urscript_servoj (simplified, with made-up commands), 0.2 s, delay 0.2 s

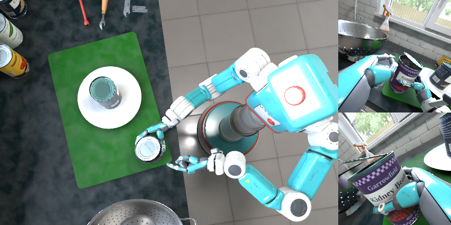R joints 19 12 8 121 16 -50 85, 438 -184 75, 78 61 -9, 62 -79 1, 63, tips 11 -10 80, 14 75 79, 3 74 81, -8 74 78, -19 70 67. L joints 89 23 -77 108 31 -46 137, 390 -111 136, 10 -95 -31, -99 -11 0, 0, tips 22 -51 62, 19 -73 80, 3 -26 43, -7 -25 39, -15 -25 36. Torso joints 380. Camera 427 -112 1010, -12 -12 -99, -73 69 0
right: servoj([0.3396, 0.2153, 0.1409, 2.1040, 0.2859, -0.8785, 1.4863])
right: rq_move(0)
right: set_thumb([0.011, -0.010, 0.080])
right: set_index([0.014, 0.075, 0.079])
right: set_middle([0.003, 0.074, 0.081])
right: set_ring([-0.008, 0.074, 0.078])
right: set_little([-0.019, 0.070, 0.067])
left: servoj([1.5449, 0.3967, -1.3477, 1.8841, 0.5360, -0.8110, 2.3983])
left: rq_move(255)
left: set_thumb([0.022, -0.051, 0.062])
left: set_index([0.019, -0.073, 0.080])
left: set_middle([0.003, -0.026, 0.043])
left: set_ring([-0.007, -0.025, 0.039])
left: set_little([-0.015, -0.025, 0.036])
set_torso([0.380])

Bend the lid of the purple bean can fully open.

right: servoj([0.3406, 0.2150, 0.1416, 2.1044, 0.2866, -0.8823, 1.4882])
right: rq_move(13)
right: set_thumb([0.012, 0.025, 0.080])
right: set_index([0.014, 0.055, 0.083])
right: set_middle([0.003, 0.063, 0.082])
right: set_ring([-0.008, 0.070, 0.079])
right: set_little([-0.019, 0.068, 0.068])
left: set_thumb([0.021, -0.052, 0.062])
left: set_little([-0.015, -0.024, 0.036])
